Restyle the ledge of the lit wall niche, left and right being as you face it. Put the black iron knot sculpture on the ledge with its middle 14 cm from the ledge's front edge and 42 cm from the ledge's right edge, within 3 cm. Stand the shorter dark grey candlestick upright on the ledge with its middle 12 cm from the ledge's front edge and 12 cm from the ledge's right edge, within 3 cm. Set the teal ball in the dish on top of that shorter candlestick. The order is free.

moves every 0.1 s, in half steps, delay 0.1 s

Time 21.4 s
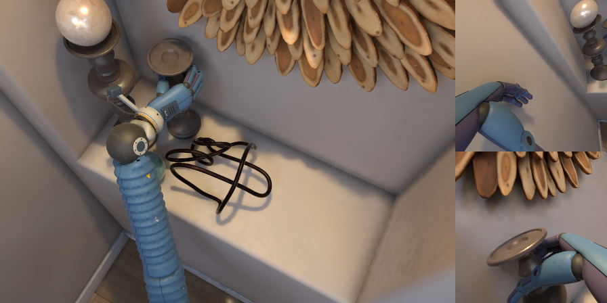C564 R464701402491530595598486514052t515501643i523568642m506568642r489569637e462779265 L361633302500600500528500404116t515527639i523389642m506389642r489389637e294574178

Ri500495500m500495500r500495500
Ri500495500m500495500r500495500
Ri500495500m500495500r500495500
Ri500495500m500495500r500495500
Ri500494500m500495500r500500499
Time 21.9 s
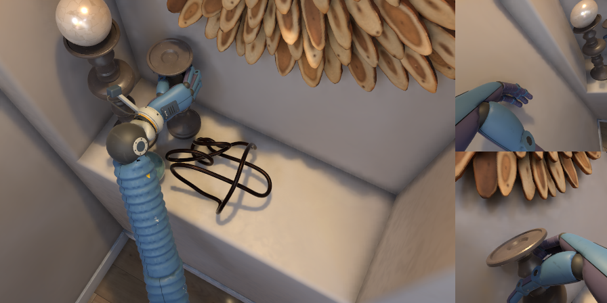C564 R464701402491530595598486514045t514500643i523560642m506560642r489564638e462779265 L361633302500600500528500404116t515527639i523389642m506389642r489389637e294574178

Ri500494500m500495500r500501500
Ri500494500m500495500
Rt501500500i500499500m500495500
Rm500495500
Rm500495500
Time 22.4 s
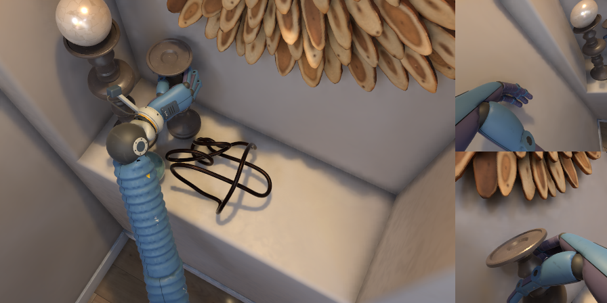C564 R464701402491530595598486514040t514499643i524556643m506552642r489565638e462779265 L361633302500600500528500404116t515527639i523389642m506389642r489389637e294574178

Rm500495500
Rm500495500
Rt500506501i499495498m500499499r500499499
Rt501517503i498489496m500497497r500497499
Rt501529504i497484494m500495496r500496499
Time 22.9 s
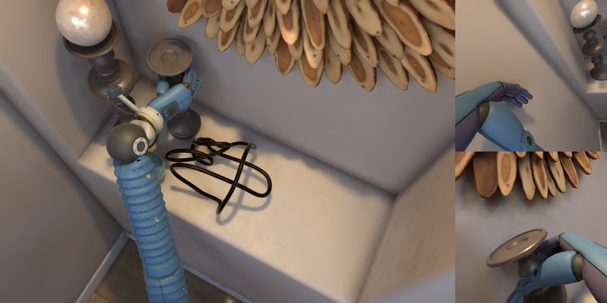C564 R464701402491530595598486514034t514502643i523555642m506549642r490564637e462779265 L361633302500600500528500404116t515527639i523389642m506389642r489389637e294574178

Rt502529503i497484493m499493495r500496499
Rt502527502i497482493m499490496r500494498
Rt503523501i497481493
Rr500494498
hold
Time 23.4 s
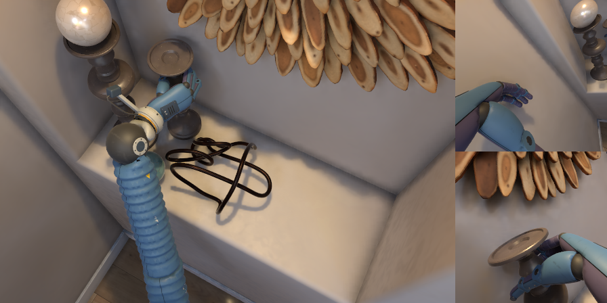C564 R464701402491530595598486514024t514511646i524554642m506546642r489563637e462779265 L361633302500600500528500404116t515527639i523389642m506389642r489389637e294574178

hold
R491476489
R484456479500498500500e493486513
R479438472m500494496r501494498e492480517
R480432468501498499500i496480491m500498498e491478519
R483428465501500499500e489478520
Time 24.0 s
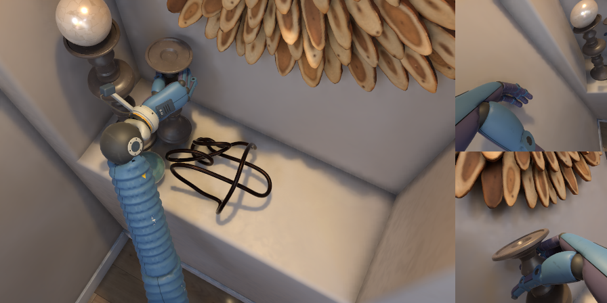C564 R461693398490530595598486515018t513514646i524553642m506541639r490559636e460775268 L361633303500600500528500404116t515527639i523389642m506389642r489389637e294573178

R492426462503502497500m500500501r500498500
R504420457t505518500i496483493
R512416454503502497500
R518414451503504497500e507468525
R518418451501504496500e509468525
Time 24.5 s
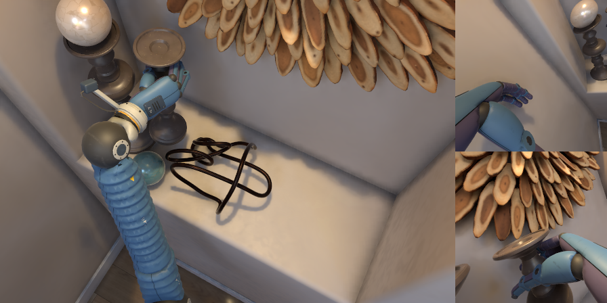C564 R461675388492527596598483513019t513514646i523553642m506542640r490558636e460769273 L361633303500600500528500404116t515527639i523389642m506389642r489388637e294573178

R518416451501504496500e507464528
R517416450e504464528
R517416450501504499500e504460528
R521418451503504497500t505517500m500501500r500499501
R529424448501504496500
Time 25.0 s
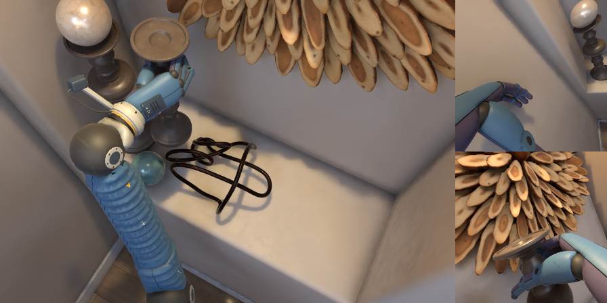C564 R466654376496526597598481509019t513513646i523553642m506542640r490558636e461759280 L361633302500600500528500404116t515527639i523389642m506389642r489389637e294573178

R539430443501506496500t505518500i497483493m500497497
R552444441501510496500e527476515
R564456440501516496500m500498498r500498500e539484508
R577478441500522497500e547498500
R584494442500524497500e549510491
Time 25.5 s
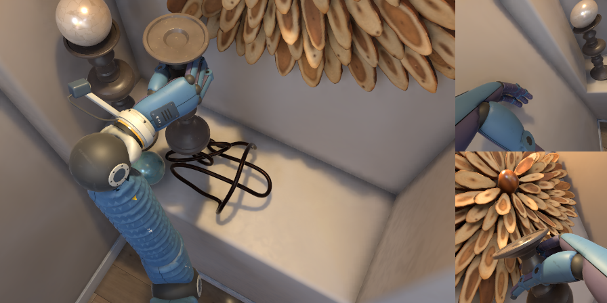C564 R478641363504524597597477501020t514512646i524554642m506541639r490557637e467753284 L361633302500600500528500404116t515527639i523389642m506389642r489388637e294573178

R590506444500524497500e553520484
R594510446500522497500m500499500r500497499e554524480
R593512447501522499500e556526475
R591516449501524499500e556528472
R589524449500524497500e555532467
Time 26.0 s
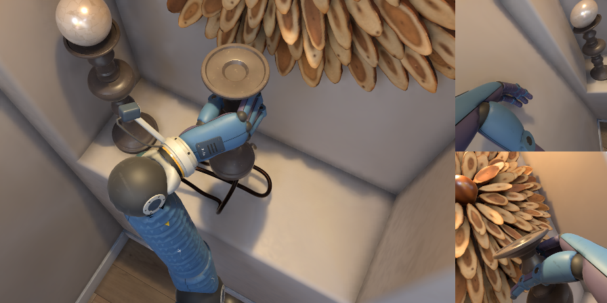C564 R505644348526522594595475479020t515512646i524554642m506542639r490556638e484759278 L361633302500600500528500404116t515527639i523389642m506389642r489389637e293574178

R586534452500524497500e552540458
R583544454499520499500e552548450
R581552457499516499500
R578562460499512499500
R572570463499510499500e534568425
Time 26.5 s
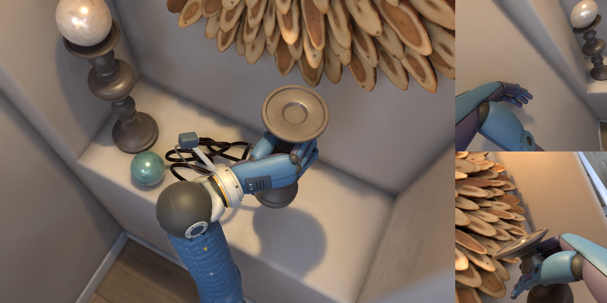C564 R526655337541522588590474464020t515512646i524554642m506542639r490556637e494768267 L361633302500600500528500404116t515527639i523389642m506389642r489389637e293574178

R567576466500508500500e530570418
R562580468500508500500e524568416
R560582471499508499500t503518500m500500501r500498500e517566414
R560582471499508499500e511562415
R556576472500508500500e507554419
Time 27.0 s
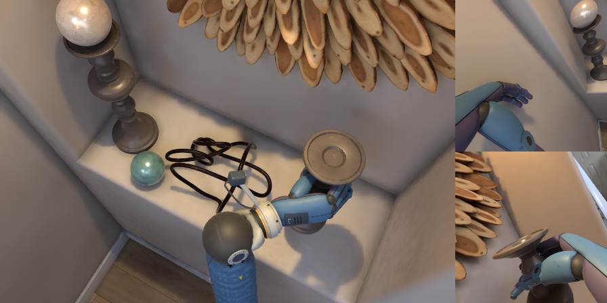C564 R544676328548521585587473458021t515512645i524554642m506542640r490556638e501786246 L361633302500600500528500404116t515527639i523389642m506389642r489389637e293574178

R551568474500508500500i496484494m500499499r500497499e504546428
R539550479e502534445
R525534485499504499500e500522462
R511514491e499510480
Re498504493
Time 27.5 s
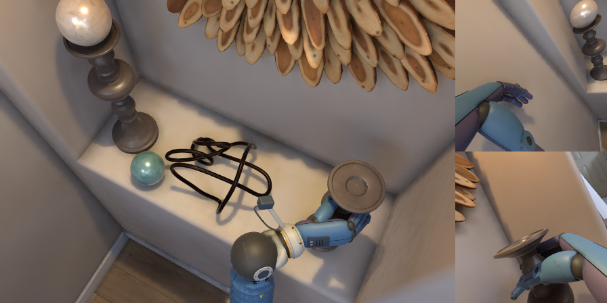C564 R557694323552520583584472454021t514512645i523555642m506542640r490554638e502797228 L361633302500600500528500404116t515527639i523389642m506389642r489388637e293574179

hold
R498494496t503518501i497482493m500501500r500499500
R500494497499500501500
hold
R498494496i497483494m500497498
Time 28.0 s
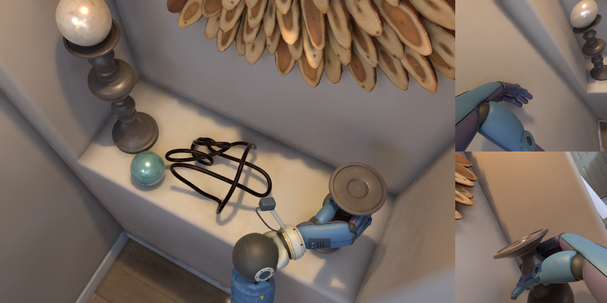C564 R557694322552521583584472454021t514513645i523555642m506543640r490554638e502797229 L361633302500600500528500404116t515527639i523389642m506389642r489388637e293574179

R498498496
R498506496
R498514496501500499500i496481492r499498500
R497516494
R498514496501502499500e496514477
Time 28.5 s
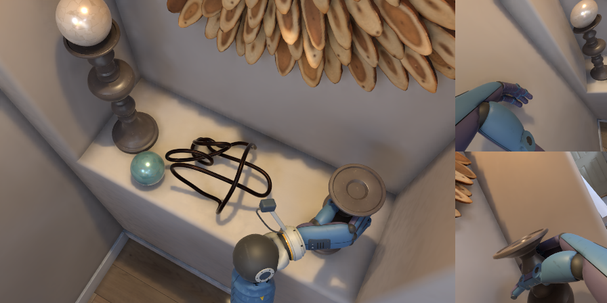C564 R557697322552520583584472454021t514513645i523555642m506542639r489554638e500799225 L361633302500600500528500404116t515527639i523389642m506389642r489388637e293574179

R498512496501502499500t503518501i498483494m499499500r500497499e498512479
R498510496e498510482
Re497506492
Rt502517500i496481492
hold
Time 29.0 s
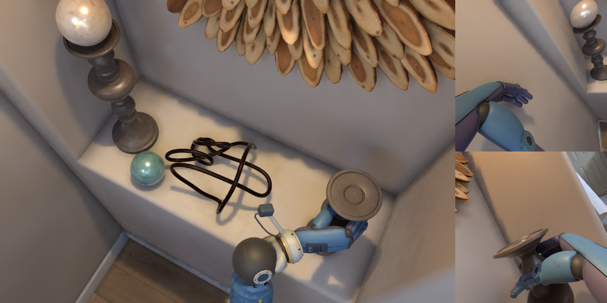C564 R557700322553519583583472453019t515514646i524555643m505541639r489553639e500800222 L361633302500600500528500404116t515527639i523389642m506389642r489389637e293574179

R499496499500500500500
R500494497i496484494
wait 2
R497496497
R497498497t502515500i498486495m501500500
Rt501506500i499494498m501500500r500499500
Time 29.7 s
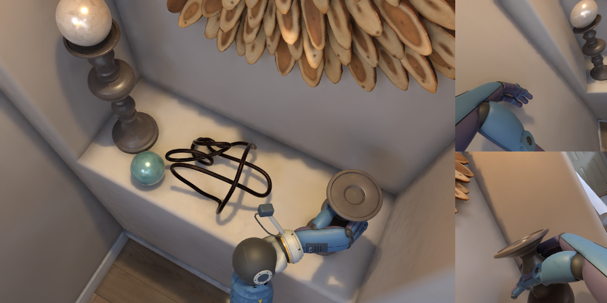C564 R557700322553519583583472453020t514513646i523555642m505541639r489553638e500800222 L361633302500600500528500404116t515527639i523389642m506389642r489389637e293574179

R499498499t500500501i500499500m499500500r500501500
Rt500500501i499500500m499500500
Ri499500500m500501500r500501500
R500498497t500499500m500502500r500501500
Rt500498499i500501499m500503500r500503500
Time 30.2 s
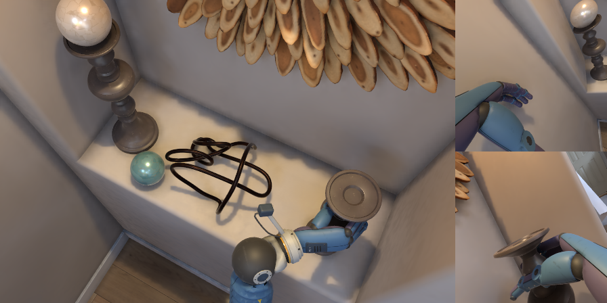C564 R557700322553519583583472453024t514511646i522558643m505543640r489554639e500800222 L361633302500600500528500404116t515527639i523389642m506389642r489389637e293574179

Rt500493498i500506499m500508501r500507499
Rt501487496i500515498m500514501r500512499
Rt501483495i500519499m500519501r501511499
Rt501486497i500516500m501522501r501514500
Rt500490502i500512501m501523502r500517500
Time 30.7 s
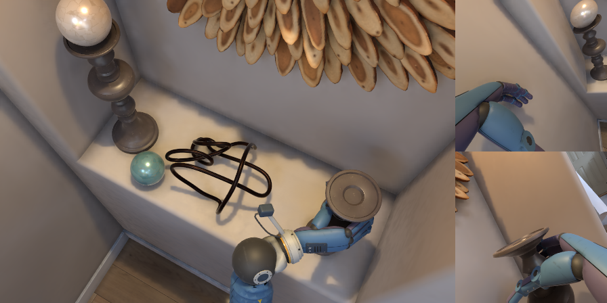C564 R557701322553519583584472453056t515497642i522574641m505560641r489567638e500800222 L361633302500600500528500404116t515527639i523389642m506389642r489389637e293574179

Rt500494501i500510501m501517502r500517500
Rt500491499i500510500m500518500r500514500
Rt500487496i501511500m500516500r500513500
Rt500487497i500511500m500515500r500513500
Rt500489497i500511500m500513500r500513500
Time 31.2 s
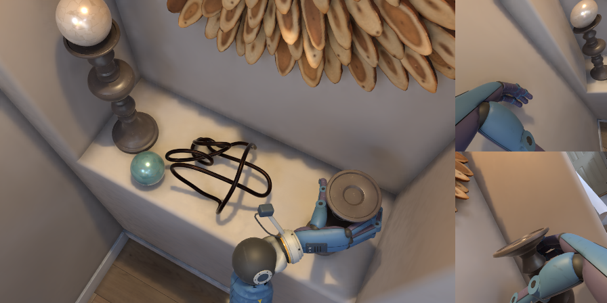C564 R557701322553519583584472453099t515479641i523593642m506593642r489593638e500800222 L361633302500600500528500404116t515527639i523389642m506389642r489389637e293574179

Ri500511500m500511500r500511500
Ri500511500m500511500r500511500
Ri500511500m500511500r500510499
hold
hold
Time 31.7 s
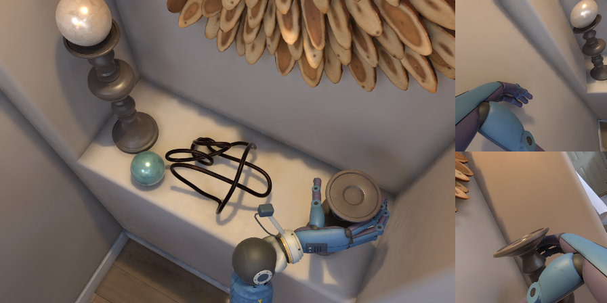C564 R557701322553519583584472453116t515473639i523610643m506609643r489610638e500800222 L361633302500600500528500404116t515527639i523389642m506389642r489389637e293574179

Rr500501500
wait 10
R497494494
R495494493
R488492481
R479488464
R465484443e491512478
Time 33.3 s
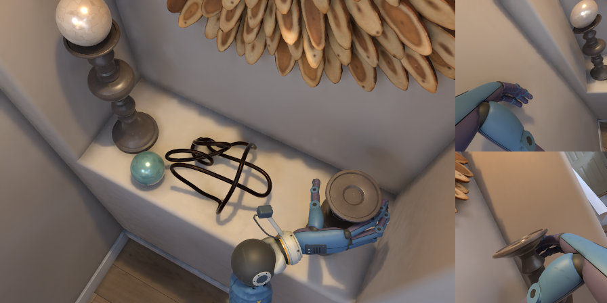C564 R556700319553519583584472453116t515473638i523611642m506611642r489611637e498801221 L361633302500600500528500404116t515527639i523389642m506389642r489389637e293574179

R454484432e489514474
R436492443493498496500e485516475
R419506466484498494500e482514484
R406520492474498492500e481510491
R400530514468498490500e479506499
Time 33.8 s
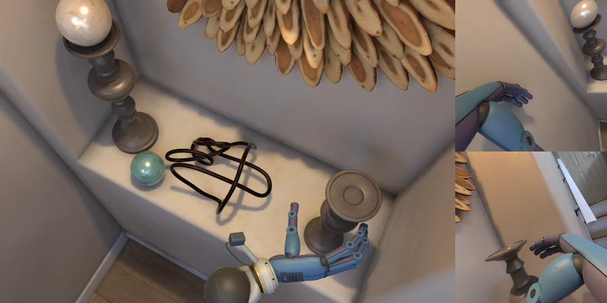C564 R540700308553523582583466456116t515473638i523611642m506611642r489611637e495805217 L361633302500600500528500404116t515527639i523389642m506389642r489389637e293574179

R396534524467498488500e476504505
R395538528466498487500e475504509
R395534531467496488500e470500518
R395532534467496488500e466498525
R397528535468496490500e462496533
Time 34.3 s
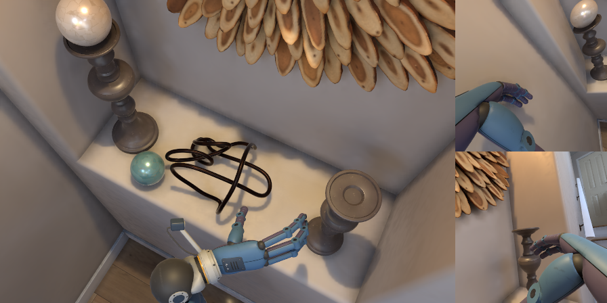C564 R513711315555541573579447470116t515473638i523611642m506611642r489611637e487805220 L361633302500600500528500404116t515527639i523389642m506389642r489389637e294574179

R401524536468494490500e460494534
R418516533471486493500e471492525
R439510525472476495500e486494515
R451508520473470497500e495494512
R453508522474468498500e498496514
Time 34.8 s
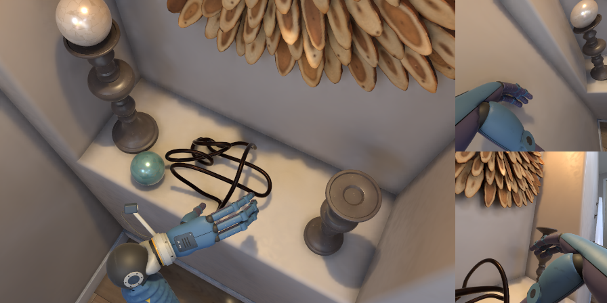C564 R492717324550556565577436496116t515473638i523611642m506611642r489611637e482803227 L361633303500600500528500404116t515527639i523389642m506389642r489389637e294573179

R450506524474470498500e496492519
R450504524474470498500e494488524
R450502524474470495500
R449504526474470495500
R449502529476470497500
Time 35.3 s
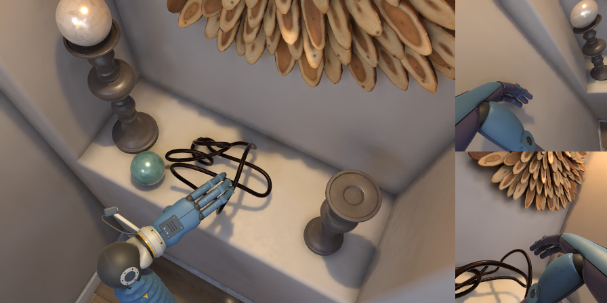C564 R479721331535571562571437531116t515473638i523611642m506611642r489611637e480800233 L361633302500600500528500404116t515527639i523389642m506389642r489388637e294573179

R447502530474470498500
R447504530473470497500e487478537
R446502532473470497500e487476540
R446502532474470498500e485476540
R446502532474470498500
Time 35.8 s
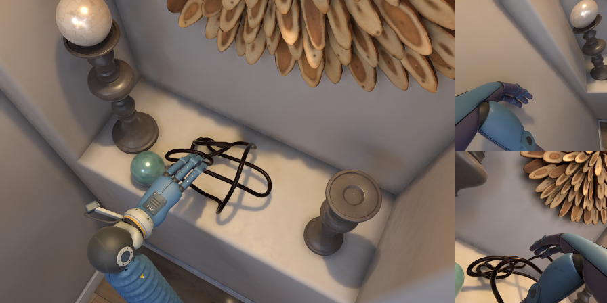C564 R464724339522584550557447563116t515473638i523611642m506611642r489611637e477794244 L361633302500600500528500404116t515527639i523389642m506389642r489388637e294573179

R446504532476470497500
R445502533476470497500
R445504533474470498500
R446502532473472497500
R450502530476472497500
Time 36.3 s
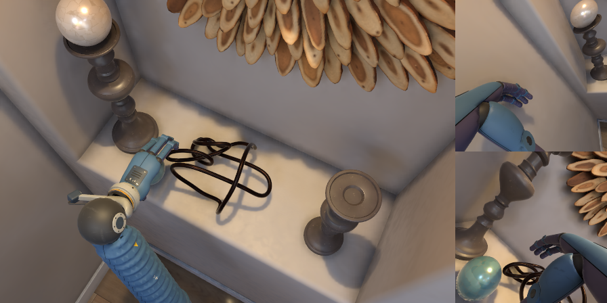C564 R450726348513593534536464586116t515473638i523611642m506611642r489611637e470787255 L361633302500600500528500404116t515527639i523389642m506389642r489389637e294573179

R454502529479474497500
R464500521484480499500
R474498514489486500500
R483498506494492500500
hold
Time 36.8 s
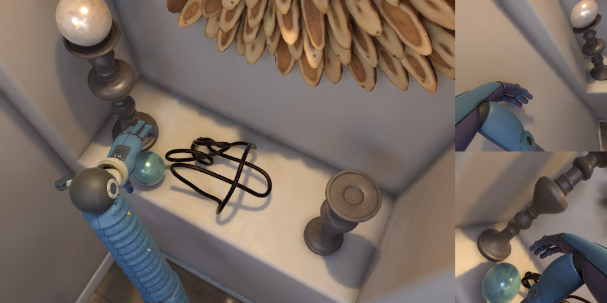C564 R441728354510597520519478596116t515473638i523611642m506611642r489611637e466782261 L361633302500600500528500404116t515527639i523389642m506389642r489389637e294573179

hold
hold
hold
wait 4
R500514500t500503502i500496500m500496500r500497500
R501536501i500497500m500497500
